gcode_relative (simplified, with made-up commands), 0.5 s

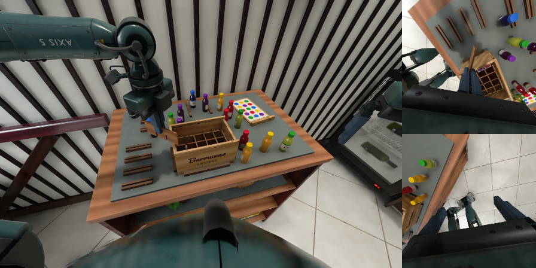R 335 -335 231, 0 0 -100, -43 -90 0, 110. L 404 146 186, 0 0 -100, 92 -39 0, 2. Base. Head 5 45. Camera 110 7 467, 70 6 -71, 9 -100 0

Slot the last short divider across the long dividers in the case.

T2 G91 G1 X21.1 Y-37.6 Z-0.8 A0.4 B-0.2 C-18.4 S0.2
